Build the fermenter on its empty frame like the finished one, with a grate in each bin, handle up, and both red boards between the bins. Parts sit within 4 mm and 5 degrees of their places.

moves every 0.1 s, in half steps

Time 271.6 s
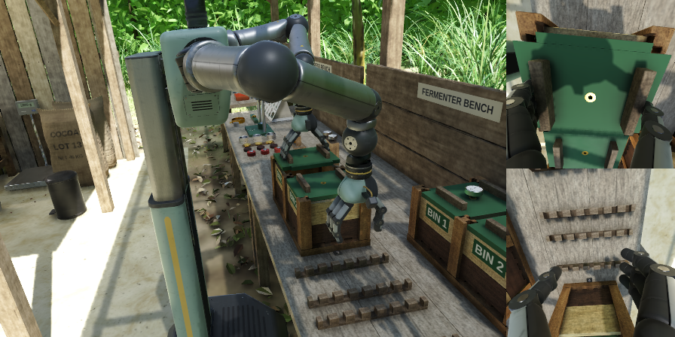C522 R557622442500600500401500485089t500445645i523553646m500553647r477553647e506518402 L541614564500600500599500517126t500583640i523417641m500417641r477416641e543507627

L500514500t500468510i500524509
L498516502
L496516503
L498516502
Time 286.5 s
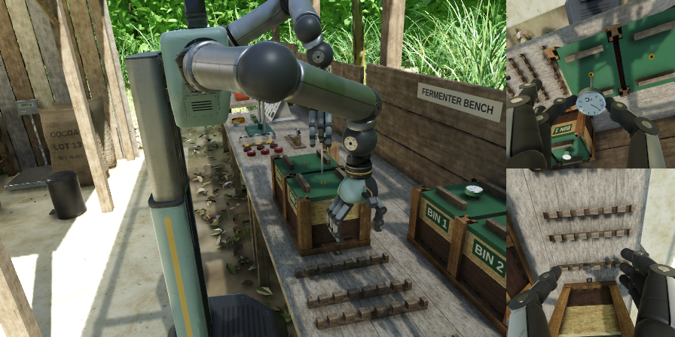C522 R557622442500600500401500485089t500445645i523553646m500553647r477553647e506518402 L549583517501600499522500598038t500529645i523422644m500474646r477421645e539483586

L497510505
L498510502500504498500
L498510502500504498500
L496510503498504498500
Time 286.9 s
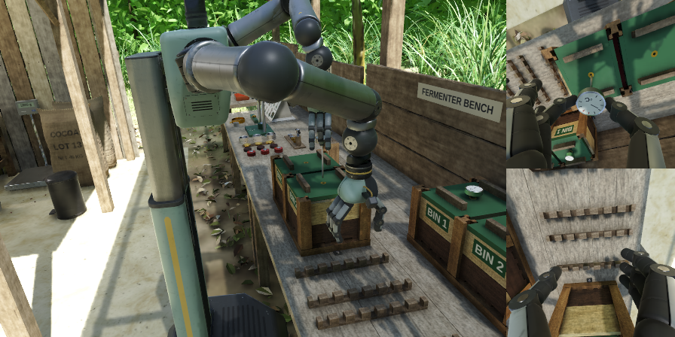C522 R557622442500600500401500485089t500445645i523553646m500553647r477553647e506518402 L549586517502600499525501597038t500529645i523422644m500474646r477421645e540484586

L496510503498504498500
L499510504498504498500
L499510504
L498508502
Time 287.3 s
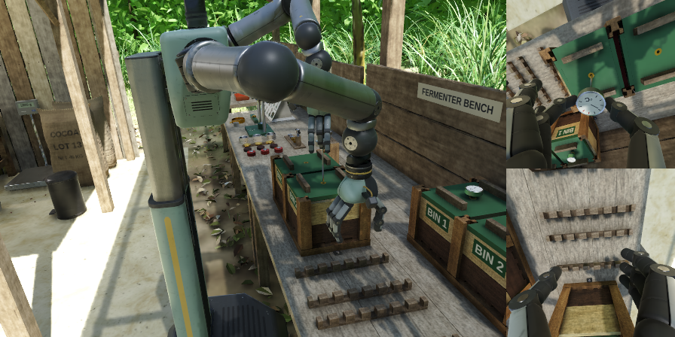C522 R557622442500600500401500485089t500445645i523553646m500553647r477553647e506518402 L549589517502600497527502596038t500529645i523422644m500474646r477421645e541486587

L496508501
L496510501
L498510502500502500500
L498508502
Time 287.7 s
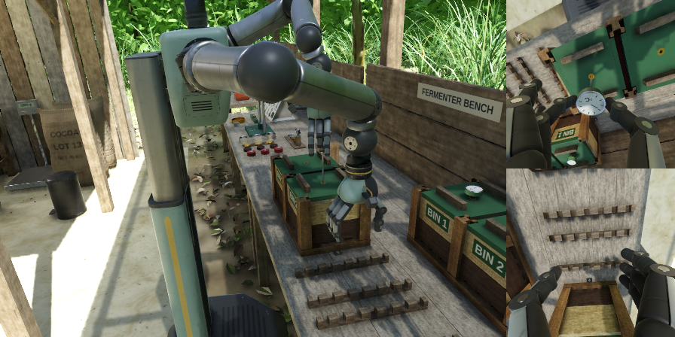C522 R557622442500600500401500485089t500445645i523553646m500553647r477553647e506518402 L549591517502600498528502596038t500529645i523422644m500474646r477421645e542487586

L498504502
hold
hold
L496516503
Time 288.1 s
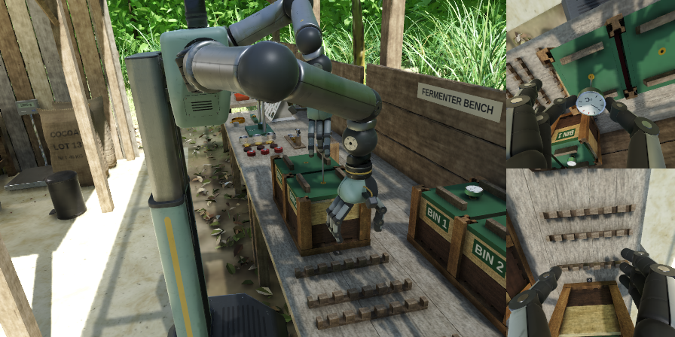C522 R557622442500600500401500485089t500445645i523553646m500553647r477553647e506518402 L549592517502600497528502596038t500529645i523422644m500474646r477421645e542488586

L496536503
L498558502e509532482
L498572502500500498500
L496576503
